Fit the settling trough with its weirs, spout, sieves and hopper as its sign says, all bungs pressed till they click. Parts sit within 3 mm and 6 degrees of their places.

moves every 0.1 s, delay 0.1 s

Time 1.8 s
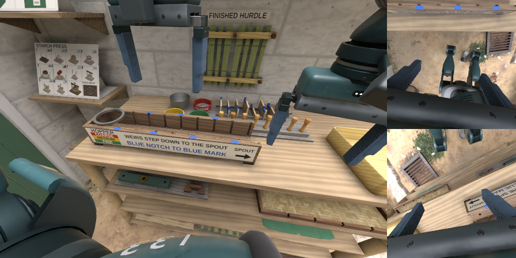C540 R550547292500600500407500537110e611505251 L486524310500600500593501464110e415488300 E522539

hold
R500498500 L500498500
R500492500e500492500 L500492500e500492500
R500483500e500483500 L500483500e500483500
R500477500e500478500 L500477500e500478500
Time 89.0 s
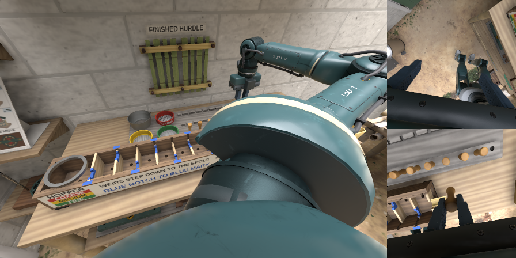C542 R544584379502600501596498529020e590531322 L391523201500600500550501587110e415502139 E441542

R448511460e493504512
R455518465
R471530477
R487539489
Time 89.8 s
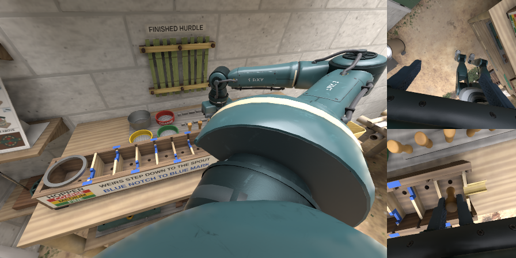C542 R523603362503600500596498529020e586531329 L391523201500600500550500587110e415502139 E441542

hold
hold
R500504500
R500509501499500500500
R500515501e496505505
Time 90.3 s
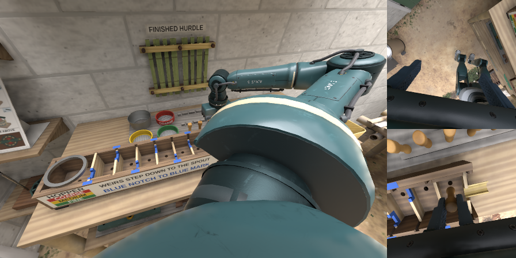C542 R523604362503600500596498529020e585531329 L391523201500600500550500587110e415502139 E441542

R500519501
R500520500
R500520499
R500519500
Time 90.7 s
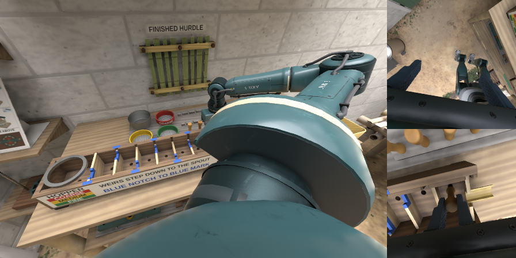C542 R523612362503600499596498529020e584532331 L391523201500600500550500587110e415501139 E441542

R500518500
R500518500
R501518500
R502519500
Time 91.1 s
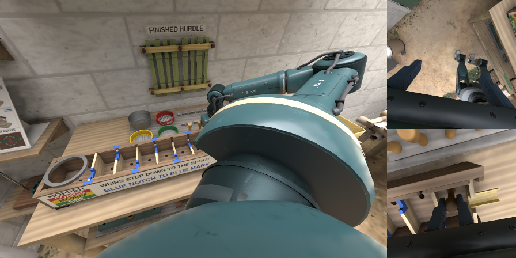C542 R522616363502600500596498529020e582532334 L391523201500600500550500586110e415502140 E441542

R503519500
hold
R502515499
hold
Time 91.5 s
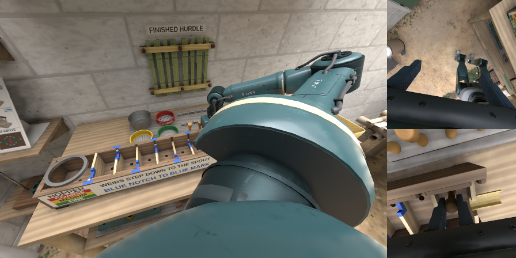C542 R522617364502600500596498529020e582532334 L391523201500600500550500587110e415502140 E441542

hold
R502507499
R502501499498500499510
R502500499499500499509
R501499500
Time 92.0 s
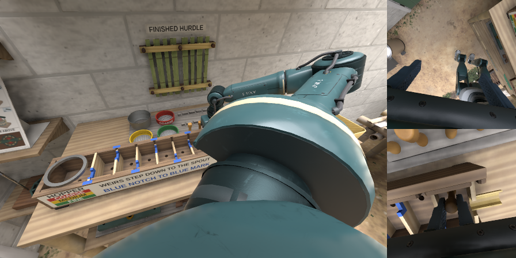C542 R522617362502600499596498529023e582532333 L391523201500600500550500587110e415501139 E441542

hold
R500497500
R500491500
R500483500e507501493
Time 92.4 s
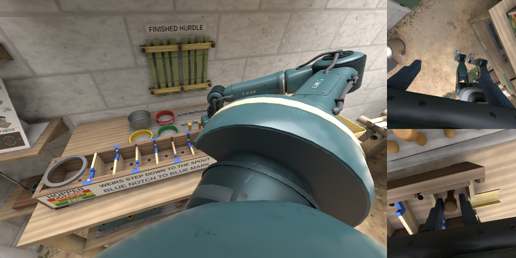C542 R523617362503600499596498529029e583532333 L391523201500600500550500587110e415501140 E441542

R501473501
R505466505
R519470517
R532480529499500501507
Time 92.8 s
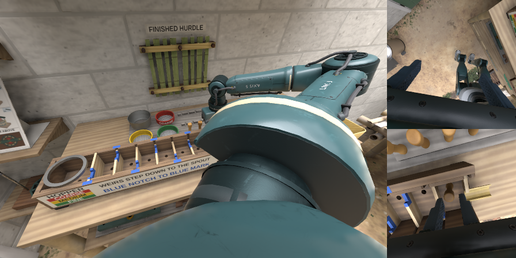C542 R524606363503600499596498529029e585531329 L391523201500600500550500587110e415501140 E441542

R541489537e507500490
R545495541e505503494
R546499542501500500500e501502499
R547500542e497503505
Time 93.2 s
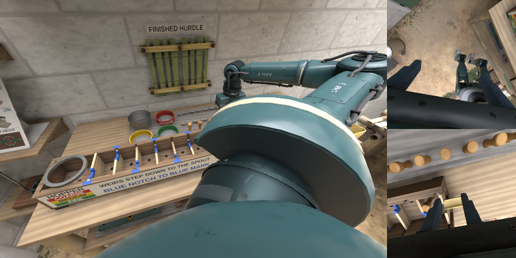C542 R540600378501600498596499529036e588531325 L391523201500600500550500586110e415502139 E441542

R547502543501499500500e495506508
R546504542
R543509540501500500500
R539514535
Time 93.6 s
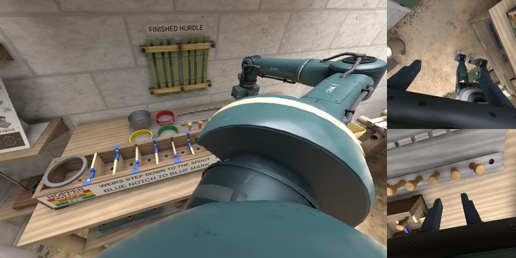C542 R560601396500600499595500530036e586533328 L391523201500600500550500587110e415502139 E441542

R526517524501500500500
R513516513
R504510505
hold
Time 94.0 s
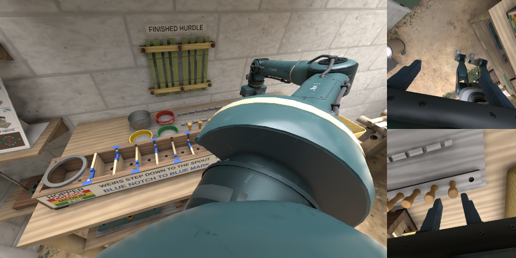C542 R571607407499600500596501529036e581536334 L391523201500600500550500587110e415502139 E441542

hold
hold
R501510500
R502520500
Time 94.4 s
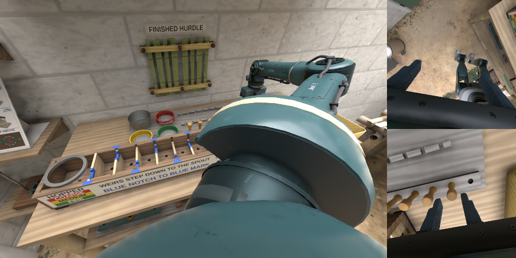C542 R572608407500600500596500529036e581536335 L391523201500600500550500587110e415501139 E441542

R502523500
R501521500500500499464
R500513500
hold
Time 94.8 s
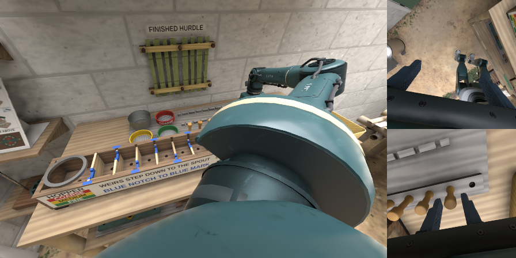C542 R572616407500600500596500529035e579537337 L391523201500600500550500587110e415501139 E441542

hold
hold
hold
hold
hold
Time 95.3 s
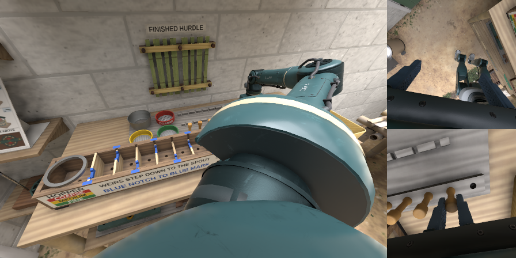C542 R572617407501600500596499529020e579537337 L391523201500600500550500587110e415501139 E441542

R500491500e503502498
R500480500
R500464500
R499450499
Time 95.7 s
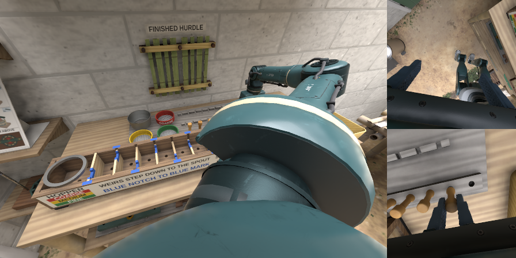C542 R572609407501600500596499530020e581536335 L391523201500600500550500587110e415501139 E441542

R490444493
R480447486e510492487
R467459476
R457474469
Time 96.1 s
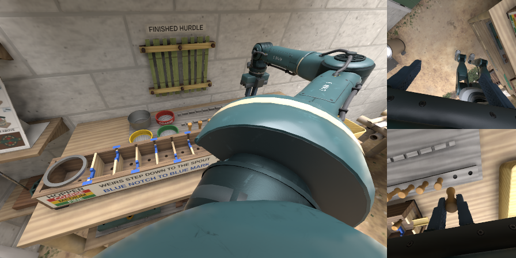C542 R567589403501600501596499530020e584533331 L391523201500600500550500586110e415501140 E441542

R450487464
R447495462e505499493
R447500461499500500500e501502499
R447501461e498501503
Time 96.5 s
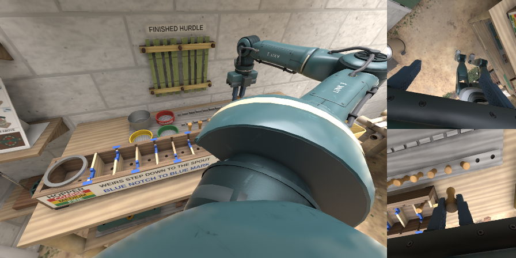C542 R543583386502600501595498530020e587531326 L391523201500600500550501587110e415501139 E441542

R447501461e494501508
R447501461499501500500e491504513
R447502461
R448505463
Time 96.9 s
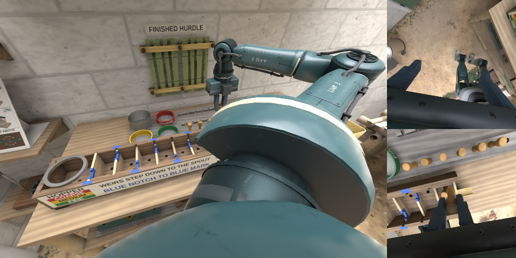C542 R524584371503600500596497529020e585532329 L391523201500600500550500586110e415502140 E441542

R454512466
R461520471
R477530483
R491538493499500500500
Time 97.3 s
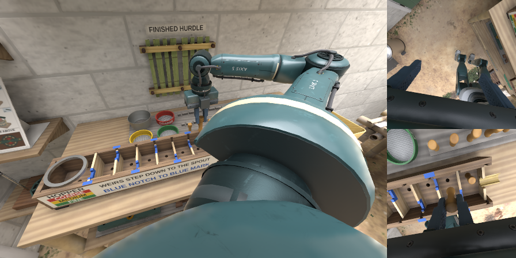C542 R506590358503600500596497529020e577534338 L391523201500600500550500587110e415502139 E441542

R499534498
R500524500
R500512500
R501504500
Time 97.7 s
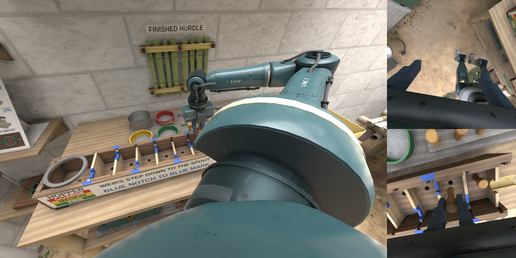C542 R505603357503600499596498529020e575534341 L391523201500600500550500587110e415502139 E441542

hold
hold
R500504501
R500508501
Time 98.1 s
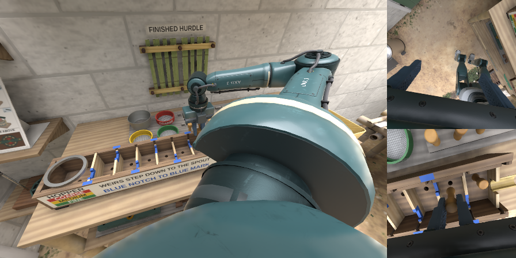C542 R505603357503600499596498529020e575534340 L391523201500600500550500587110e415502139 E441542

R500515501
R500520500500500501500
R501522500
R500521500
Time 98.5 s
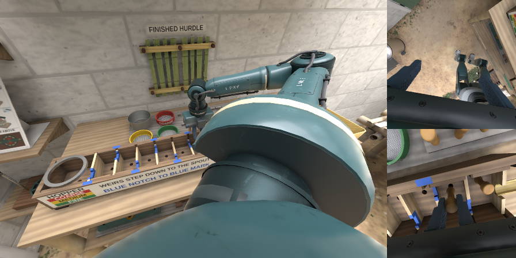C542 R505610357502600499596498529020e574534341 L391523201500600500550500587110e415502139 E441542

R500519500
R500517500
R500516500
R501517500
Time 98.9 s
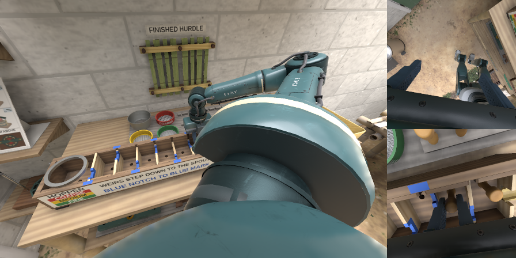C542 R504616358502600500596498529020e572535344 L391523201500600500550500586110e415502140 E441542

R502519500
R502518500
hold
hold
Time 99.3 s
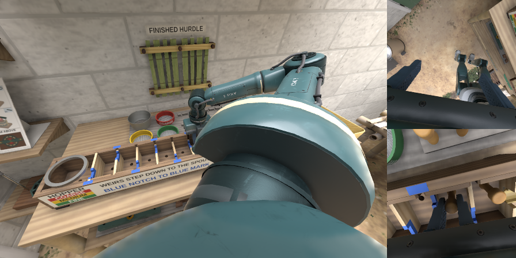C542 R504617358501600500596499529020e571535344 L391523201500600500550500587110e415502140 E441542

hold
R502508499
R502501499499500499510e502504499
R501500499499500499509
R500499500
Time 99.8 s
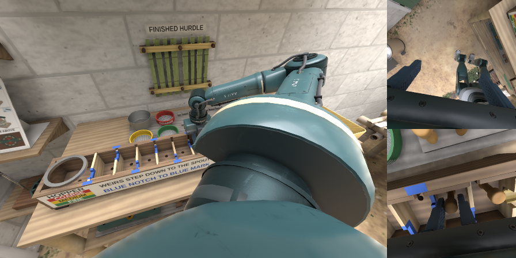C542 R505617357502600500596498529029e572536342 L391523201500600500550501587110e415501139 E441542

hold
R500498500
R500491500
R501481501
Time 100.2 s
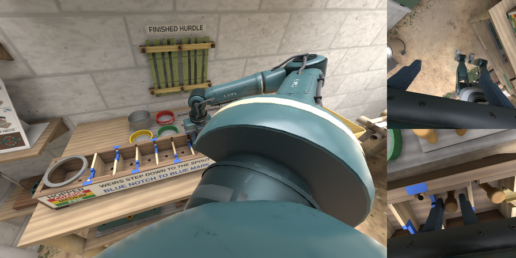C542 R505616357502600499596498529029e572536342 L391523201500600500550500587110e415502139 E441542

R502470502
R507465506
R522471519
R536481532500500500507
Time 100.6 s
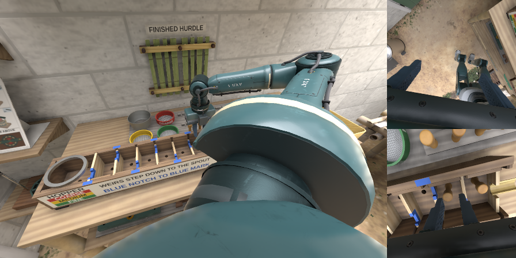C542 R509603361502600500596498529029e578533338 L391523201500600500550500587110e415502139 E441542

R545490538
R549495541500499500500e515496483
R551499543
R550501542500500501500
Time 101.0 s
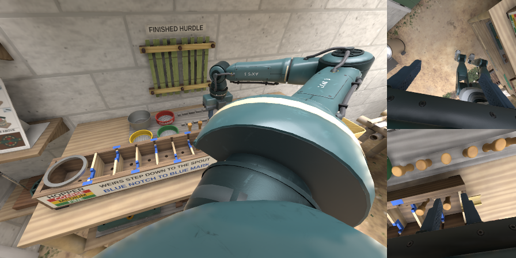C542 R529600379501600499596499529036e584530331 L391523201500600500550500587110e415502139 E441542

R550501542
R550502542e499504502
R548508540501499500500e495508508
R542514536e492509511
